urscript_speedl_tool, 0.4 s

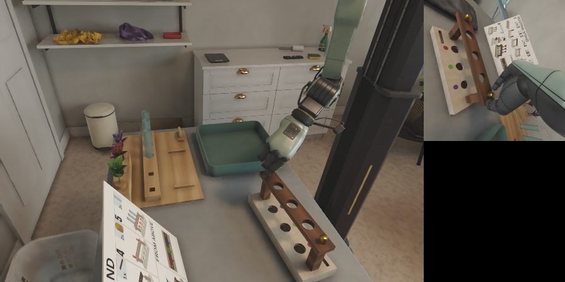R 195 515 623, -28 94 19, -59 -1 -81, 16, tips 19 31 148, 20 81 150, 8 52 89, -13 49 80. Base. Camera 671, 2 56 83, 100 -3 0

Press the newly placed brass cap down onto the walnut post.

speedl(in_tool([-0.018, -0.029, -0.052, 0.00, 0.00, 0.00]), a=5)
rq_move(221)
set_thumb([0.001, 0.001, 0.000])
set_index([0.001, -0.001, 0.000])
set_middle([0.000, -0.001, 0.002])
set_ring([0.000, -0.002, 0.000])
set_base([0.000, 0.000, 0.000])
